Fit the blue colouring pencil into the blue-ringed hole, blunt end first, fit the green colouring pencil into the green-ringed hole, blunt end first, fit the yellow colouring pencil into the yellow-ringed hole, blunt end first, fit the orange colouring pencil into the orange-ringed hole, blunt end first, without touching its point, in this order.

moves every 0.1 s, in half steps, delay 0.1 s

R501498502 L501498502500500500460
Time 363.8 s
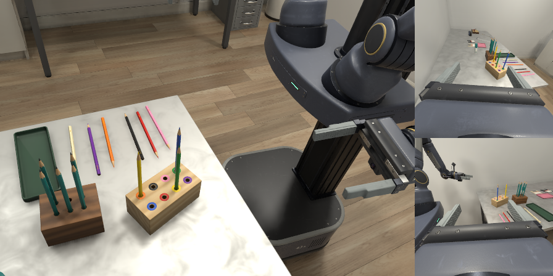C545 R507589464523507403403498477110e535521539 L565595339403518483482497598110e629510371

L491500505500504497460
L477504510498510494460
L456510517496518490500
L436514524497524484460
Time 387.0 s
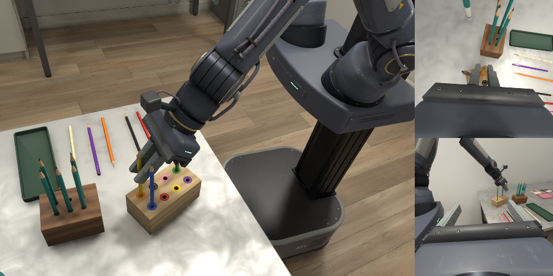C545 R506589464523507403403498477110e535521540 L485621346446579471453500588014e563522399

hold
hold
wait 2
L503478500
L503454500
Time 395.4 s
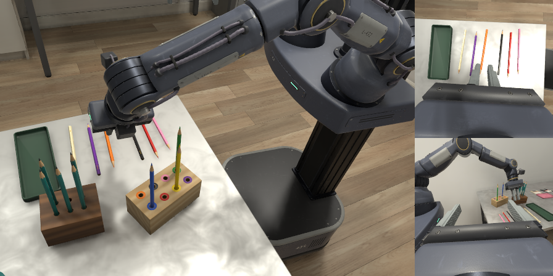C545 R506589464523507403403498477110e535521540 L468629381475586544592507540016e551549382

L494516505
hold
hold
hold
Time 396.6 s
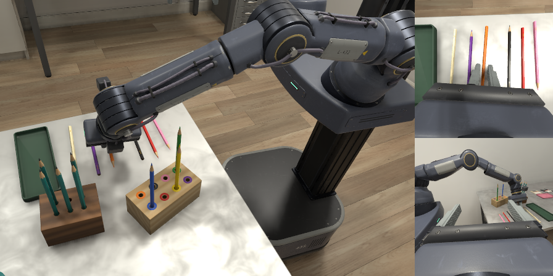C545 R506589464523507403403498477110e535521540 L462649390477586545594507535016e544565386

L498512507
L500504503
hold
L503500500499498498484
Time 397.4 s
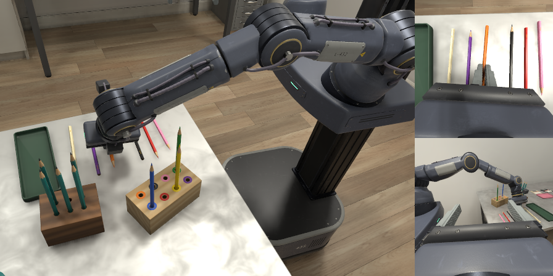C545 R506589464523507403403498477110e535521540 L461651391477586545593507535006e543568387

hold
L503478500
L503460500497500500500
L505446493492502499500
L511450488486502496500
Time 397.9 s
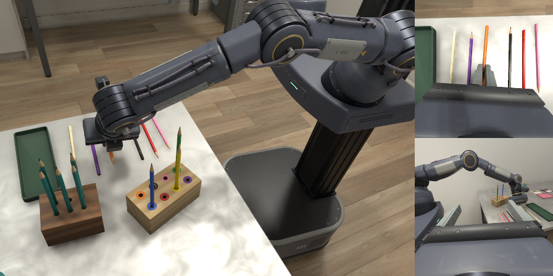C545 R506589464523507403403498477110e535521540 L461648391477587544593507535006e543565387

L516458478476502494500
L519468473468504491500
L519472467465504490500
L521472466462504490500
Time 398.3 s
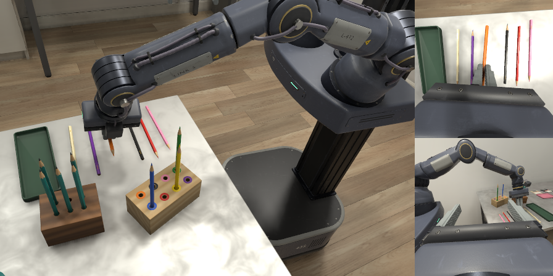C545 R507589464523507403403498477110e535521540 L464639387481593530594509532006e544555392

L521470466462506490500
L521470466462506490500
L521472466462504490500
L521472466462504490500
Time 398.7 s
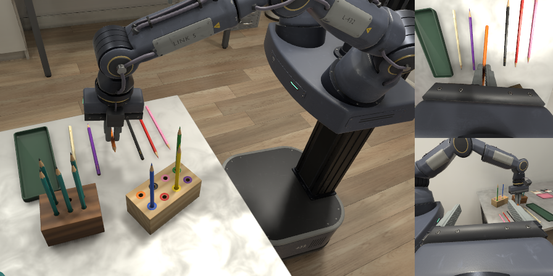C545 R506589464523507403403498477110e535521540 L467633380488599505596510526006e545548400

L522472468461504489500
L521474469462504490500
L521474469462504490500
L519474467462504490500
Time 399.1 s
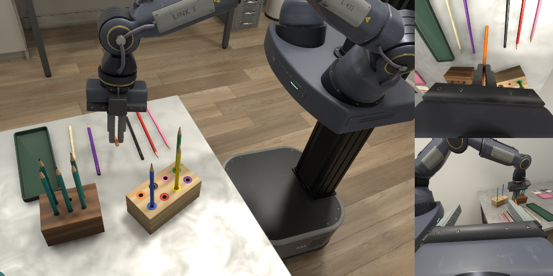C545 R506589464523507403403498477110e535521540 L471628373494597478597510520006e545544409

L521476469462504490500
L519480473465504490500
L517482477468504491500
L516480478472504492500
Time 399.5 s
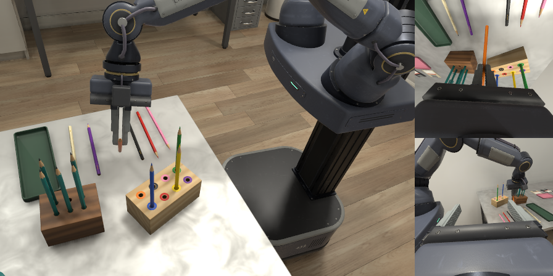C545 R506589464523507403403498477110e535521540 L475623367499589454599508514006e545544419

L521472472471504494500
L528462462467504492500
L532456457465504490500
L532452454465504490500
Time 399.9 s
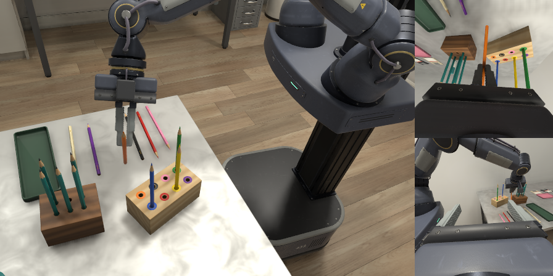C545 R506589464523507403403498477110e535521540 L478618361502576435599506510006e545544426

L530454455468504491500
L532456457469504492500
L527468464474502494500e498516531
L520484475480502496500
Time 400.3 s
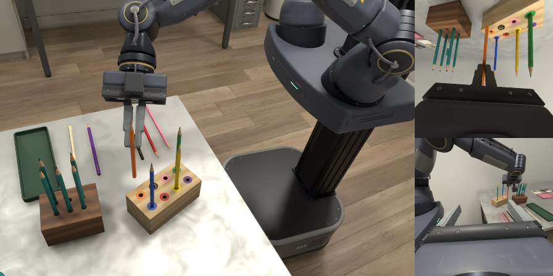C545 R506589464523507403403498477110e535521540 L484608351504559419600502506006e546543433

L513506484487502498500
L508522491493500498500
L505518496
L503508497500500500500
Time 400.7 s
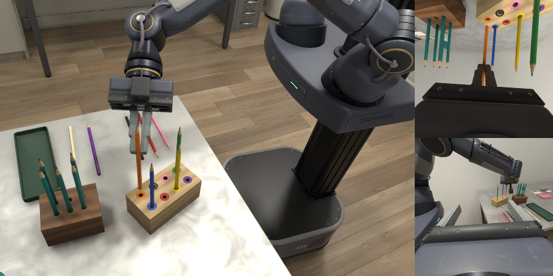C545 R506589464523507403403498477110e535521540 L487608348504550413600500505006e545548437

L503498500
hold
hold
L503504497501500502500
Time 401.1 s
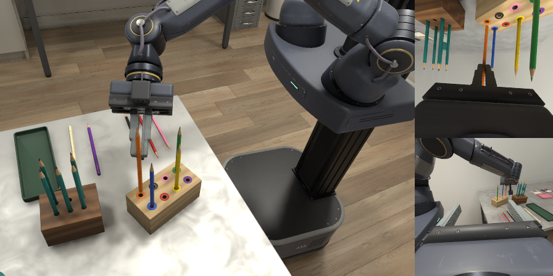C545 R506589464523507403403498477110e535521540 L487609348504549413600500505006e545548437

L503508497
L503510497
L503510500
L503510500
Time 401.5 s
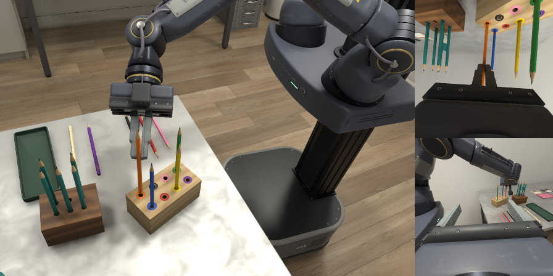C545 R506589464523507403403498477110e535521540 L487611347504550413600500505006e545549437

L504512499
L503512497
L504514499
L504518499
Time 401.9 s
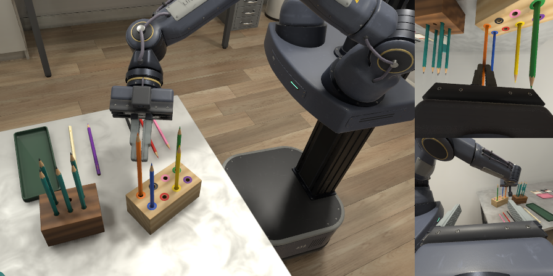C545 R507589464523507403403498477110e535521540 L487612347504549413600500505006e544550437

L502500499500500500500
L502500499503500500500
hold
hold
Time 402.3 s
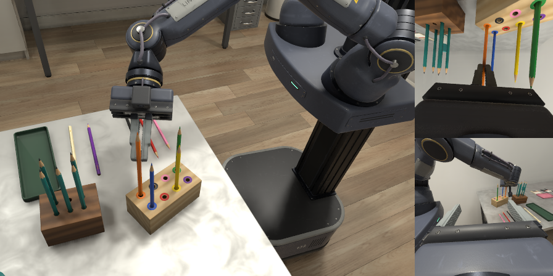C545 R506589464523507403403498477110e535521539 L487612347504549413600500504006e544550437

hold
hold
L504500499503500500500
L504496499
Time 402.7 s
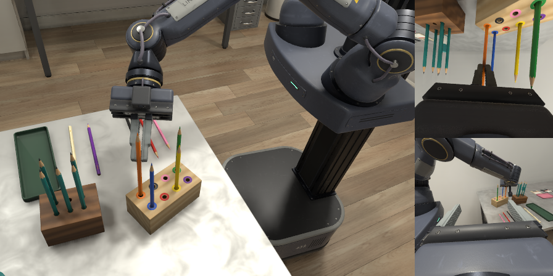C545 R506589464523507403403498477110e535521540 L487612347504549413600500504006e544550437

L504492499
L503490500
hold
L503500497
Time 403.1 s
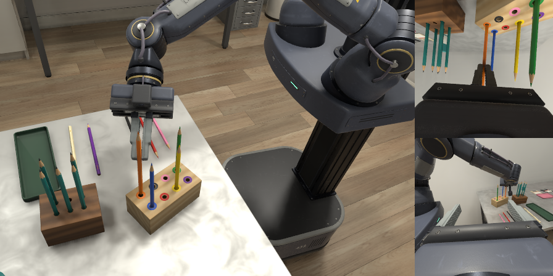C545 R506589464523507403403498477110e535521540 L487611347504550414600500505006e545549437

L503506497
L503510497
L502510499
L503512500
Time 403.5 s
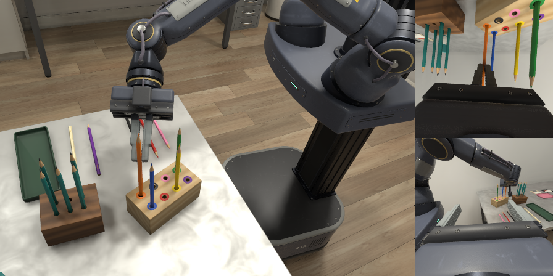C545 R506589464523507403403498477110e535521540 L487612347504550413600500505006e544549437

L503516500
L504520499
L503500497503500500500
hold
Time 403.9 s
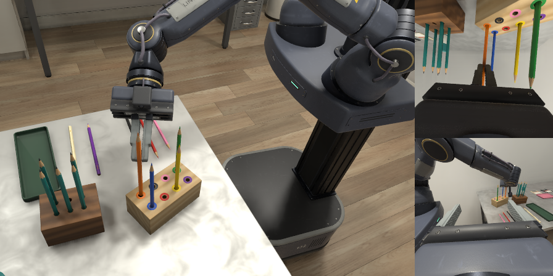C545 R507589464523507403403498477110e535521539 L487612347503548412600501504006e544551438

hold
hold
hold
hold
hold
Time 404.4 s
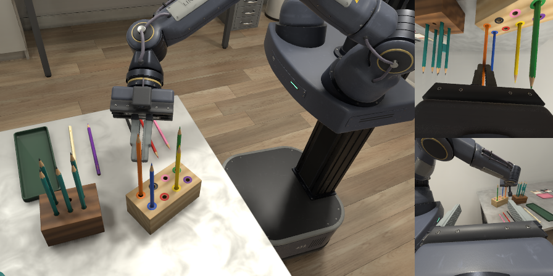C545 R506589464523507403403498477110e535521539 L487612347503549413600501504006e544550437

L503504500
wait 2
L503506497
hold
L503506500
L503506497
L503506497503498500500
L502506499
